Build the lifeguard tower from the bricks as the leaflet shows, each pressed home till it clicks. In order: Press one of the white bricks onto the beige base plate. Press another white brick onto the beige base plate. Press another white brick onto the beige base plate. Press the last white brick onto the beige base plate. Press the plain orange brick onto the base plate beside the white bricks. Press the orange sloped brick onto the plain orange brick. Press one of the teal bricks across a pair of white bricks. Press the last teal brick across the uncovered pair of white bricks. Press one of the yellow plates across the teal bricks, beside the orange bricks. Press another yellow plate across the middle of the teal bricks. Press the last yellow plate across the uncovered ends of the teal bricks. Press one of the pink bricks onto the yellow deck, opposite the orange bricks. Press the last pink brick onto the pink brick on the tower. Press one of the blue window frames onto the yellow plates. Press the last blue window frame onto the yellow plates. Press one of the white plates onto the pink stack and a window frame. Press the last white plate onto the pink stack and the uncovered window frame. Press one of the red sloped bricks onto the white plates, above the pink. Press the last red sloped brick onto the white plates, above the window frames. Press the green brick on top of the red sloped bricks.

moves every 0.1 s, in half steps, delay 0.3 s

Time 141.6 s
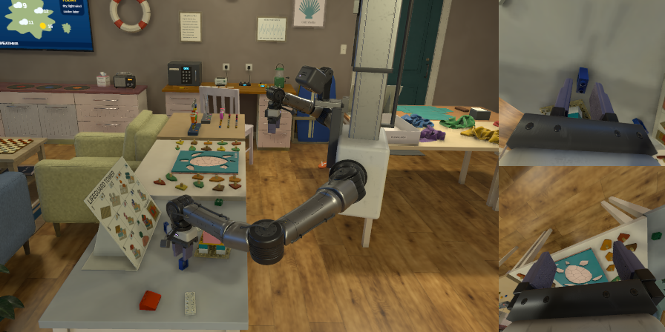C521 R538636739500600500475500403094e609621764 L450695542500600500416500555032e519650497

L500524500
L500512500
hold
hold
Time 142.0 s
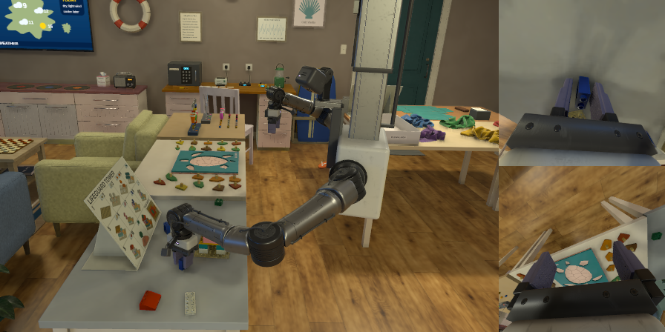C521 R538636740500600500475500403094e609621764 L451702543500600500416501554032e519652498

L500500500499502502478
hold
L500500500500500500500
L500500500
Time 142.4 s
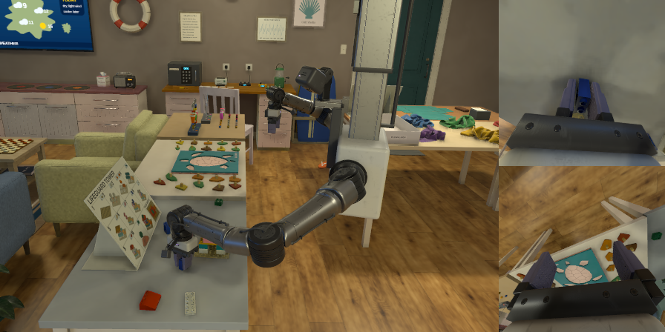C521 R538636740500600500475500403094e609621764 L451703542500600500416501554018e519653498

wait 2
L500482500500498500500
L501460503500494500500
L508432512500488500500
L521414523500482500500
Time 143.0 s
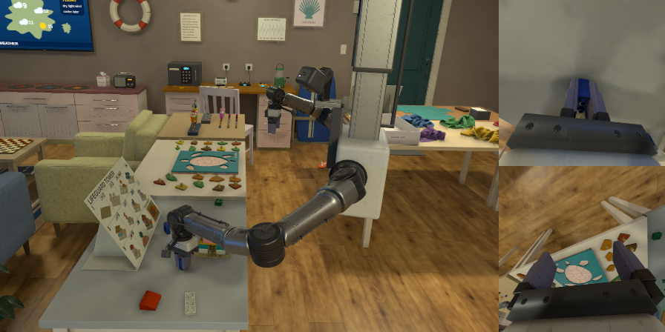C521 R538636740500600500475500403094e609621764 L451703543500600499416500554015e519653498

L538412542500480500500
L551422558501478498500
L562436568501478498500
L568446575501478498500
